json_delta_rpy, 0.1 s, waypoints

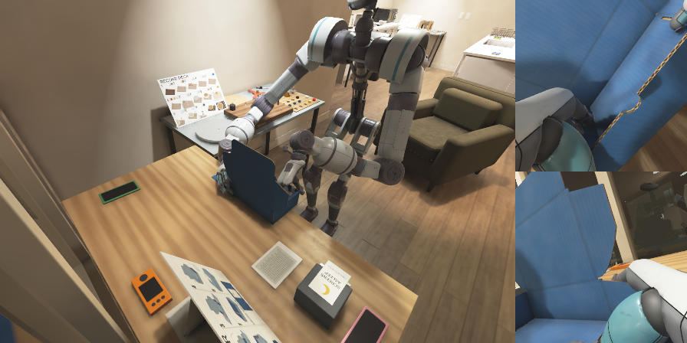R 761 -100 11, 8 86 -51, 93 13 36, 66, tips 46 21 152, 30 108 154, 6 105 154. L 649 124 28, -1 41 -91, -100 -1 1, 86, tips 22 13 152, 21 -133 151, 8 -54 93. Base. Camera 1297 519 751, -58 -54 -62, -70 71 4

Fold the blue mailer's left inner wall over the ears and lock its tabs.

{"right": {"position": {"x": -0.7, "y": -1.7, "z": -14.4}, "rotation": {"roll": -1.4, "pitch": -1.4, "yaw": 0.6}, "grip": 0.63, "thumb": {"thumb_x": -24.8, "thumb_y": -12.2, "thumb_z": 1.6}, "index": {"index_x": -0.2, "index_y": -4.0, "index_z": 0.3}, "middle": {"middle_x": 0.0, "middle_y": 0.2, "middle_z": 0.0}}, "left": {"position": {"x": 16.1, "y": 2.5, "z": 26.8}, "rotation": {"roll": -0.4, "pitch": -0.1, "yaw": 1.4}, "thumb": {"thumb_x": 0.0, "thumb_y": 0.2, "thumb_z": 0.3}, "index": {"index_x": -2.2, "index_y": -5.4, "index_z": -3.6}, "middle": {"middle_x": 1.3, "middle_y": -0.9, "middle_z": 0.9}}, "base": {"forward": 0.9, "left": 0.0, "turn_left": 0.0}}
